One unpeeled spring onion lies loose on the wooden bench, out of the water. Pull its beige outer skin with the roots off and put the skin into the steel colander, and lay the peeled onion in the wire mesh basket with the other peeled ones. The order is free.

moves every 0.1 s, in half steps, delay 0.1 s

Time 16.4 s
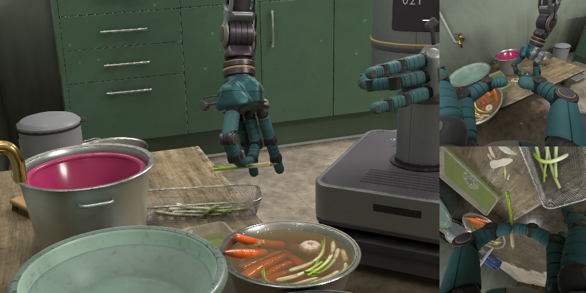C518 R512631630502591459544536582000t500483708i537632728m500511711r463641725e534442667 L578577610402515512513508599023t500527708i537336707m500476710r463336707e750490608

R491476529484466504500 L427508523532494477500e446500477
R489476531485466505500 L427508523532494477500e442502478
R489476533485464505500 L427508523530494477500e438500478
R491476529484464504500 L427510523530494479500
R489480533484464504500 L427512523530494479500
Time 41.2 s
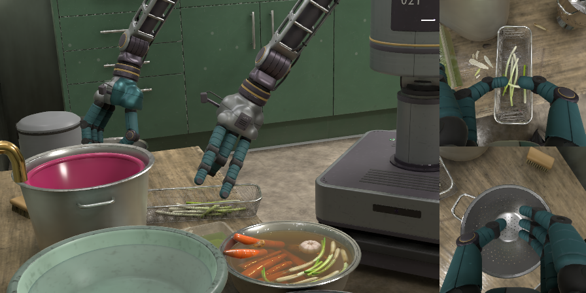C518 R407643718472589465410487541032t500468732i537528735m500529735r463529735e504481725 L487641658444583496494500600022t500527708i537336707m500477711r463336707e606483643

R539424508492490499500 L575420475502502516500e591474390
R543430508490490499500 L583430472502502518500e606488396
R544438502490490499500 L590438466502502518500
R540452502492490499500 L596446467502502518500
R534460501494492497500 L600454463502502518500
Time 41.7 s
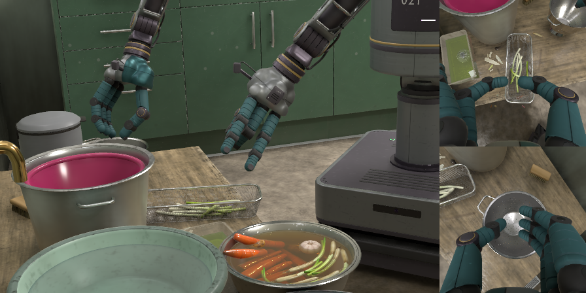C518 R417627719472586458408487536032t500468732i537528735m500529735r463529735e500461722 L505621652434575495494501600022t500527708i537336707m500477711r463336707e631476615

R526470502494494497500 L600460465502502518500
R518478500 L598468465502502518500
R512488501498496498500 L587474468502500518500
L575482473502500516500
R502496502 L558486481501500512500
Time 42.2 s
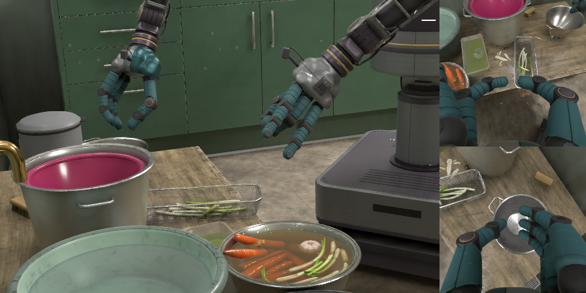C518 R423620719474585454406488532032t500468732i537528735m500529735r463529735e499455722 L528611643424565495495501600022t500527708i537336707m500477711r463336707e667482599

L544490486501500508500
L527494494501500506500
L512498497
hold
hold
